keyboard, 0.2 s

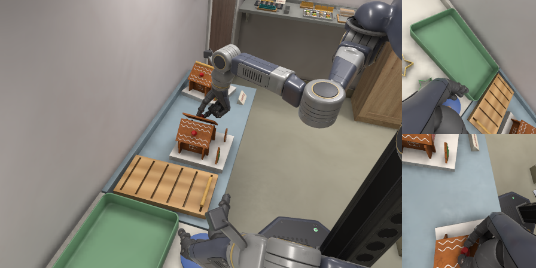R 39 605 797, -60 78 -19, 66 61 43, 6, tips 16 31 125, 16 58 126, 6 44 67, -10 42 60, -21 41 54. L 33 497 316, -4 37 93, 69 -66 29, 96, tips 15 12 123, 21 -106 124, 4 -106 125, -13 -107 122, -28 -104 102. Base. Camera 722, 3 66 75, 100 -5 0

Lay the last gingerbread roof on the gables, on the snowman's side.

R> s1 x6
